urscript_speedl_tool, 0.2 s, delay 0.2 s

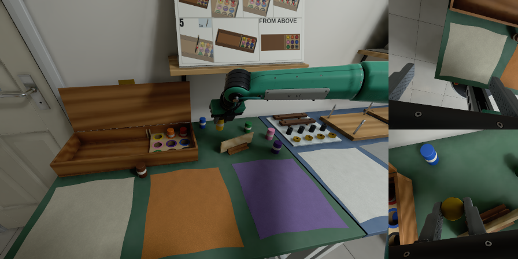R 105 339 528, -8 86 50, 99 -1 16, 30. L -425 104 259, 0 100 0, 98 0 21, 110. Base. Head -12 36. Camera 461, 0 59 81, 100 0 0

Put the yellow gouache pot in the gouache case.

speedl(in_tool([-0.002, -0.200, -0.001, 0.00, 0.00, 0.00]), a=5) # right
rq_move(254) # right
speedl(in_tool([0.000, 0.000, 0.000, 0.00, 0.00, 0.00]), a=5) # left
rq_move(0) # left
set_base([0.000, 0.000, 0.00])
set_head([0.00, 0.00])
